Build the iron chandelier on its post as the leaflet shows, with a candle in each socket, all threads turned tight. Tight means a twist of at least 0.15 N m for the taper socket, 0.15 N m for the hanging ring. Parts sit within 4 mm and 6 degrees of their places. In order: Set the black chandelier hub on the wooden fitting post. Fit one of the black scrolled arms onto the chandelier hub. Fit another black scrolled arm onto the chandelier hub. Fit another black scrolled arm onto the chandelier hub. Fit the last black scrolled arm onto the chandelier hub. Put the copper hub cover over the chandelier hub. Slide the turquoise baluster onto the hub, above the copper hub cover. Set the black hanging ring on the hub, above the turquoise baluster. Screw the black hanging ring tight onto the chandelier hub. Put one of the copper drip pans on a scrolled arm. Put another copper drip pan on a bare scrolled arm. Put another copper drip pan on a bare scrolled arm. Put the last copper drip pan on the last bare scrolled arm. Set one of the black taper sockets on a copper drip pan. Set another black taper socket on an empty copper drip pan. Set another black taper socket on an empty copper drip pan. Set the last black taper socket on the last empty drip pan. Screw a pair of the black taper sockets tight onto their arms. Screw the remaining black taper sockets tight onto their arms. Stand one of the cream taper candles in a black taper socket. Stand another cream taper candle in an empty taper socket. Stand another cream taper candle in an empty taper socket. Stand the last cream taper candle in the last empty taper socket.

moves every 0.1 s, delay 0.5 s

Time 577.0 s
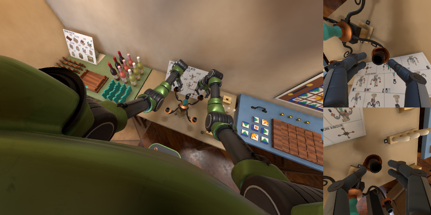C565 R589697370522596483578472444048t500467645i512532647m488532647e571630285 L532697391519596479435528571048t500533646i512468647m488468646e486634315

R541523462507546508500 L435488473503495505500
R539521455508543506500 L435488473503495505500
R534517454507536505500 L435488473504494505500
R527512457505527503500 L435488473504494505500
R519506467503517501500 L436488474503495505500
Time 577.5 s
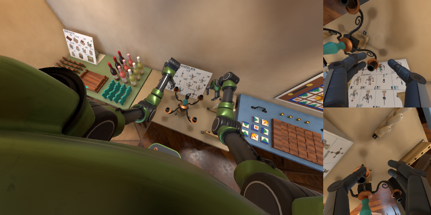C565 R606699363497598481536483408048t500467645i512532647m488532647e580635276 L510687383516598485430522568048t500533646i512468647m488468646e472646302

L436487474503495505500
R504501491 L437486475503495505500
L437484475502495505500
R500499499500500500500 L438483475502496504500
L439483475502496504500
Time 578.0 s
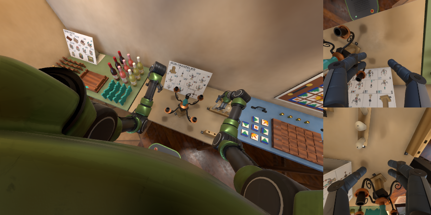C565 R620707347481598496485493401048t500467645i512532647m488532647e580645258 L484682373511599492423514563048t500533646i512468647m488468646e462653288

L445484477
L454486480501498503500
L467489486
L481494492
hold
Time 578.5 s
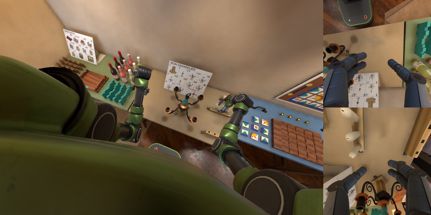C565 R622707343481598497480494402048t500467645i512532647m488532647e580646256 L458676363506600496419507558048t500533646i512468647m488468646e455655276

hold
hold
hold
hold
B507500500
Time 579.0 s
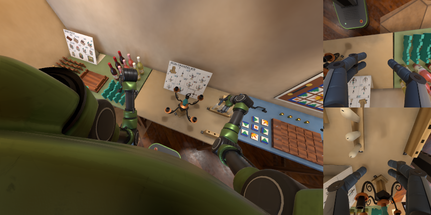C565 R623707344481598497480494402048t500467645i512532647m488532647e580646257 L443672357503600498417504556048t500533646i512468647m488468646e454656272

B520500500
B531499500
B537499500
B535500500
B527500500
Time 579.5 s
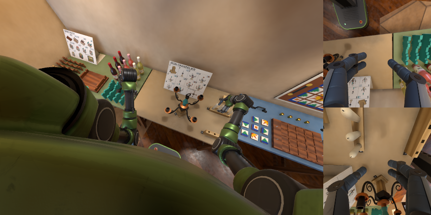C565 R623707344481598498480494402048t500467645i512532647m488532647e580646258 L443671357503600498417504556048t500533646i512468647m488468646e454656273

B514500500
hold
hold
hold
hold
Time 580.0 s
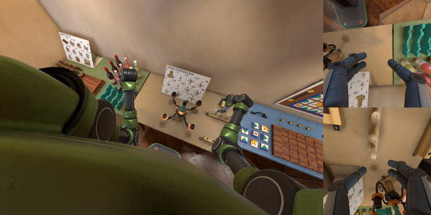C566 R622708342481598497480493402048t500467645i512532647m488532647e578646254 L442672356502600497417504556048t500533646i512468647m488468646e452655269

hold
hold
hold
R499498497
hold
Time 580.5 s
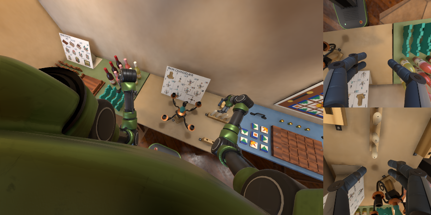C565 R623706345482598498480494402048t500467645i512532647m488532647e581646259 L443671358503600498417504556048t500533646i512468647m488468646e455656274

hold
hold
hold
hold
R500508500t500505500i500495500m500495500
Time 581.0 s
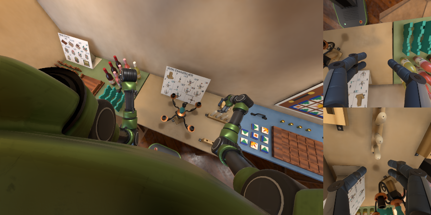C565 R622707343481598497480494402048t500467645i512532647m488532647e579646256 L442672356503600497417504556048t500533646i512468647m488468646e454656271

R499516499
R499521498i500495500m500495500
R499520499t500503500
R499513499500500499500t500509498i500493499m500493499
Rt500503499i500497499m500497499
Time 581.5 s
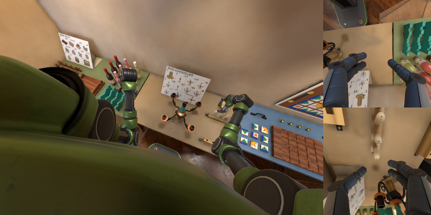C565 R622708343481598497480494402047t500468645i512532647m488531647e580646257 L443672357503600497417504556048t500533646i512468647m488468646e454656272

Rt500499500i500500501m500500501
R499500499500500500500t500496501i500502500m500502500
hold
Ri500501500m500501500
R500499499
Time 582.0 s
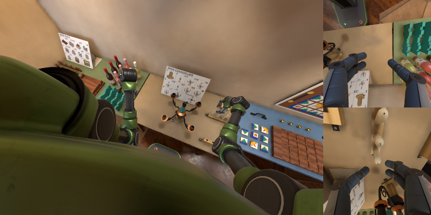C565 R622715344482598497480494402030t500477644i512524646m488524646e580646258 L443672357503600498417504556048t500533646i512468647m488468646e454656272

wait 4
R500509498500500501500
R500519497501500502500
R500527496
R500529497
R500529498
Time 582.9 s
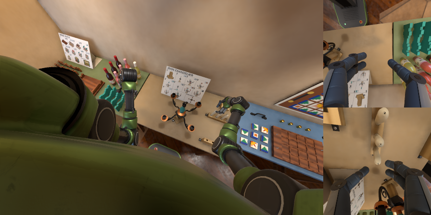C565 R622715344482598497480493402036t500473645i512526647m488526647e580646258 L443672357503600497417504556048t500533646i512468647m488468646e454656272

R500528499
R499526499
R499524499500500500500
R499516499
hold
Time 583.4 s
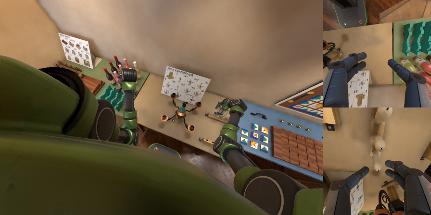C565 R622724343480598498481494402036t500473645i512526647m488526647e582644259 L443672357503600498417504556048t500533646i512468647m488468646e454656272

hold
hold
hold
hold
hold
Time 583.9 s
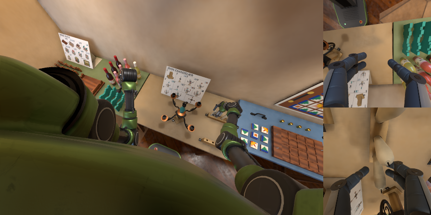C565 R622733343479598497481493402036t500473645i512526647m488526647e585642263 L443672357503600498417504556048t500533646i512468647m488468646e454656272

R500499500
hold
R500499500
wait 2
Rt500503500i500496500m500496500
Rt500504500i500495500m500495500
Rt500504500i500495500m500495500
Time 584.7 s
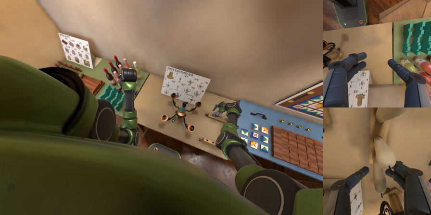C565 R622734343480598498481494402036t500473645i512526647m488526647e585642263 L443672357503600498417504556048t500533646i512468647m488468646e454656272

Rt500504500i500495500m500495500
Rt500504500i500495500m500495500
Rt500504500i500495500m500495500
Rt500504500i500495500m500495500
Rt500504500i500495500m500495500
Rt500504500i500495500m500495500
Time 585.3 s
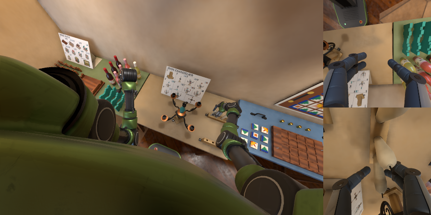C565 R622734343480598498481494402027t500477645i512521647m488521647e585642263 L443672357503600498417504556048t500533646i512468647m488468646e454656272

Rt500502500i500495500m500495500
Rt500502499i500498499m500498499
Rt500507497i500495497m500495497
Rt500512495i500492496m500492496
Rt500513495i500491496m500491496
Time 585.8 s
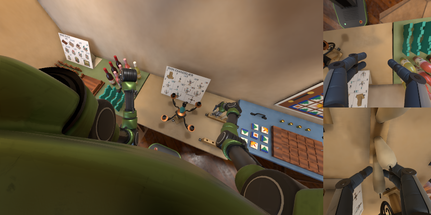C565 R622734343480598498481494402015t500482645i512515647m488514647e585642263 L443672357503600498417504556048t500533646i512468647m488468646e454656272

hold
Rt500511496
R500497499
R500488499
R499476499
R498463499500498500500
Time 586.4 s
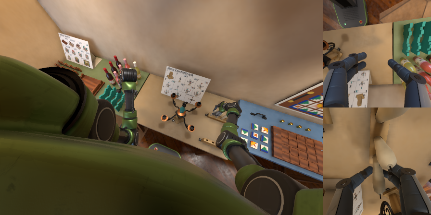C565 R622734343480598498481494402012t500484644i512514646m488513646e585642263 L443672357503600497417504556048t500533646i512468647m488468646e454656272

R496453500500495500500
R492443502500491500500
R486437504500488500500
R478434507500485500500
R471435508499483500500
R464438510499481500500
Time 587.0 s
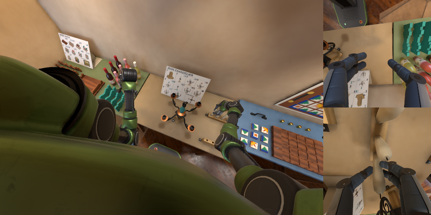C565 R622726343480598498482494402012t500484644i512514646m488513646e582644259 L443672357503600497417504556048t500533646i512468647m488468646e454656272

R458442511499480500500
R452448513500480500500
R446453514500479500500
R441459515500479500500
R438464516499479500500
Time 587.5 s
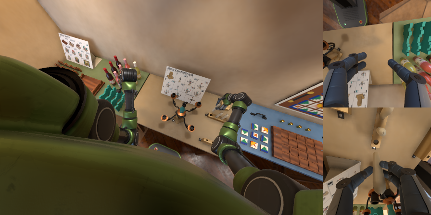C565 R615701346481598494500494400012t500484644i512514646m488513646e578646259 L443672357503600497417504556048t500533646i512468647m488468646e454656272

R435471516499479500500
R433476517500480500500
R431482517500480501500
R431486518500481501500
R431492518500482500500
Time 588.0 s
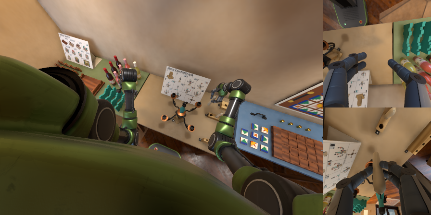C565 R594681352485598489529494404012t500484644i512514646m488513646e573644264 L443672357503600498417504556048t500533646i512468647m488468646e454656272

R430497518500483500500
R430501519501485500500
R431504519501486501500
R433507520501488501500
R436510519500490500500
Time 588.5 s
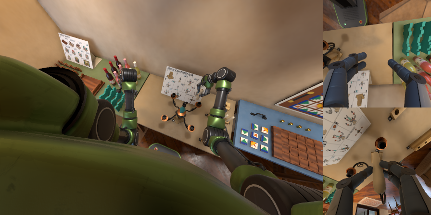C565 R567673359489598485554493416012t500484644i512514646m488513646e565641272 L443672357503600497417504556048t500533646i512468647m488468646e454656272

R444511517500492500500
R455510514501494500500
R472506509
hold
hold
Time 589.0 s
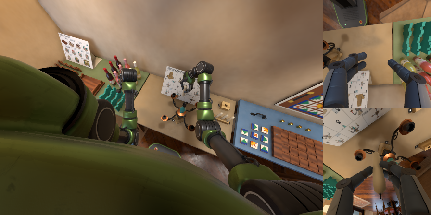C565 R539674367493598483570493429012t500484644i512514646m488513646e555636281 L443672357503600497417504556048t500533646i512468647m488468646e454656272

R500500498
hold
hold
hold
hold
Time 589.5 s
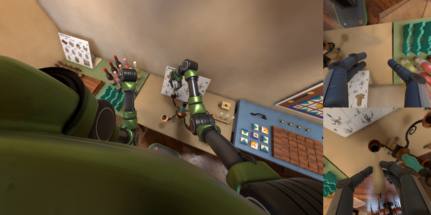C565 R525678372494598483575493434012t500484644i512514646m488513646e550632284 L443672357503600497417504556048t500533646i512468647m488468646e455656271

R501499498
hold
hold
hold
hold
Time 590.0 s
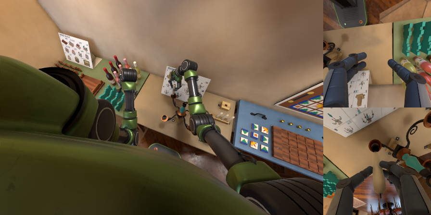C565 R524678372494598483575493434012t500484644i512514646m488513646e550632284 L443672357503600497417504556048t500533646i512468647m488468646e454656271

hold
R506505503
R510511507501500501500
R510515506
R507515503
R503514500
R501514499
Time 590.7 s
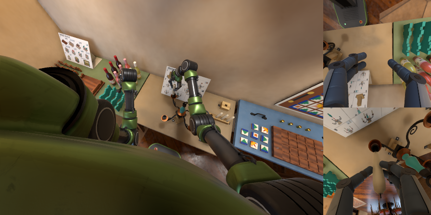C565 R525678373494598483575493434012t500484644i512513646m488513646e550632285 L443672357503600497417504556048t500533646i512468647m488468646e454656272

R500514498
R500513498 L500499498
R500509498
hold
hold
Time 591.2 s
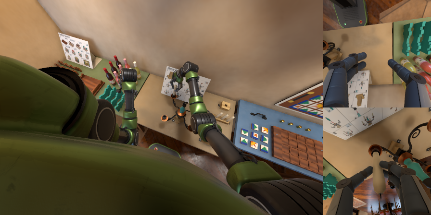C565 R527685375493598484575494434012t500484644i512514646m488513646e551631285 L443672357503600497417504556048t500533646i512468647m488468646e454656271

hold
hold
Rt500508497i500493498m500493498
Rt500503499i500498499m500498499
Rt500499500i500501500m500501500
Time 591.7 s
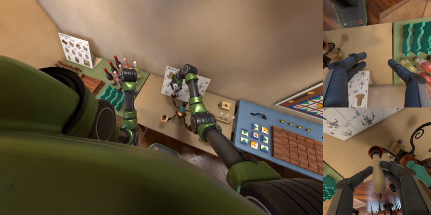C565 R527688375493598484575494434012t500484644i512514646m488513646e551631285 L443672357503600497417504556048t500533646i512468647m488468646e454656271

Rt500498500i500502500m500502500
Rt500497500i500503500m500503500
Rt500496500i500504500m500504500
Rt500491500i500510500m500510500
Rt500493501
hold
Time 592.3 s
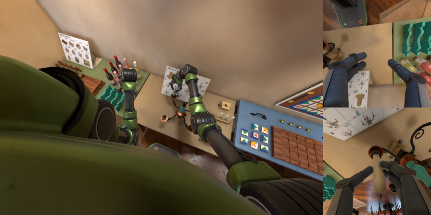C565 R527688375493598484575494434016t500482645i512515646m488515646e551632285 L443672357503600497417504556048t500533646i512468647m488468646e454656271

hold
R501497499t500499500
R501488499m500501500
R501476499
R501466498
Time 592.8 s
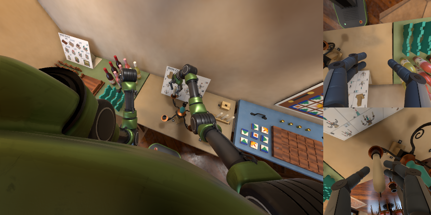C565 R527688375493598484575494434034t500474645i512525646m488524646e551632285 L443672357503600497417504556048t500533646i512468647m488468646e454656271

R501461498
R502457498500502500500
R506456498500505500500
R523464494499512500500
R541477489499519500500
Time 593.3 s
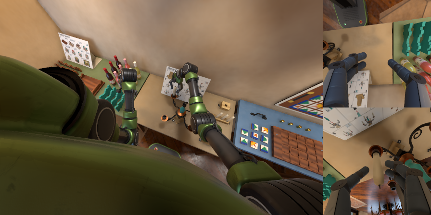C565 R527682375493598484575494434036t500473645i512526646m488526646e551631285 L443672357503600497417504556048t500533646i512468647m488468646e454656271

R556496484499523500500
R563510480500523500500
R565520478500522500500
R564525477500521500500
R563528477500520500500
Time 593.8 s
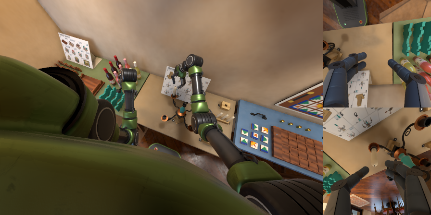C565 R533667373491598485567494426036t500473645i512526646m488526646e554632285 L443672357503600497417504556048t500533646i512468647m488468646e455656271

R562529477500519500500
R562530477500519500500
R562530477500518500500
R561531476499518499500
R561531476499517499500
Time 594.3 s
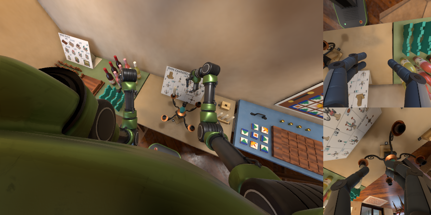C565 R558675366486598488541494409036t500473645i512526646m488526646e562641273 L443672357503600497417504556048t500533646i512468647m488468646e454656272

R561531476500517499500
R561532475500516500500
R560532476500515500500
R560532476500514499500
R560532476500513499500
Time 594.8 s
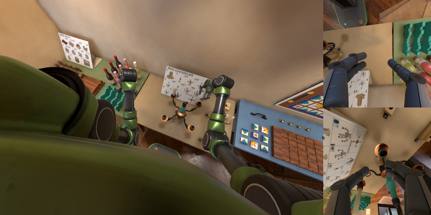C565 R584687357483598491516494401036t500473645i512526646m488526646e569645263 L443672357503600498417504556048t500533646i512468647m488468646e454656272

R560532476500512499500
R559531476500511499500
R557531477500510499500
R550527479500508500500
R541522483
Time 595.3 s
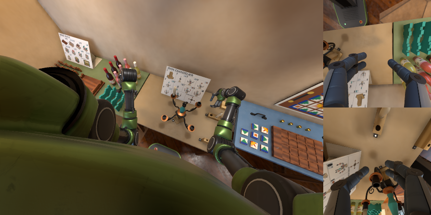C565 R608701348482598495495494400036t500473645i512526646m488526646e576647258 L443672357503600498417504556048t500533646i512468647m488468646e454656272

R525514489500503499500
R513506494
hold
hold
hold
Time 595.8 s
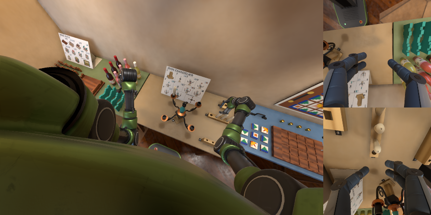C565 R631713340481598497482493402036t500473645i512526646m488526646e584644257 L443672357503600498417504556048t500533646i512468647m488468646e454656272

hold
hold
hold
R498499500
hold
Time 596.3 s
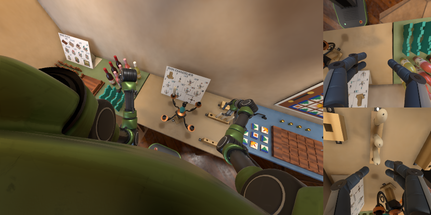C565 R634715338482598497480493402036t500473645i512526646m488526646e586644258 L443672357503600498417504556048t500533646i512468647m488468646e454656272

hold
hold
hold
hold
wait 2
R500510498501500501500
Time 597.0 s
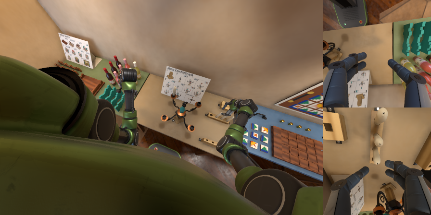C565 R634715339482598497481493402036t500473645i512526646m488526646e585644258 L443672357503600498417504556048t500533646i512468647m488468646e454656272

R500520498502500502500
R500527498
R500528498
R500528499
R500529499
R499528499
R499524499
R499516498
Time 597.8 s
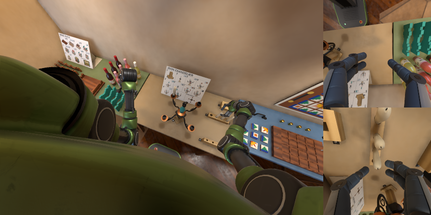C565 R634722338480598498481494402036t500473645i512526646m488526646e587643259 L443672357503600498417504556048t500533646i512468647m488468646e454656272

hold
hold
hold
hold
Rt500504500i500496500m500496500
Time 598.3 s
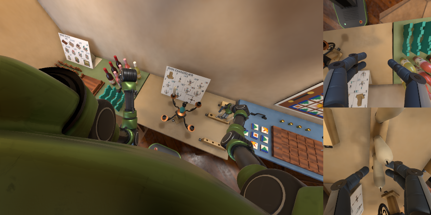C565 R634733338480598498481494402036t500473645i512526646m488526646e591639263 L443672357503600498417504556048t500533646i512468647m488468646e454656272

Rt500505500i500495500m500495500
hold
Rt500505500i500495500m500495500
Rt500505500i500495500m500495500
Rt500505500i500495500m500495500
Rt500505500i500495500m500495500
Rt500505500i500495500m500495500
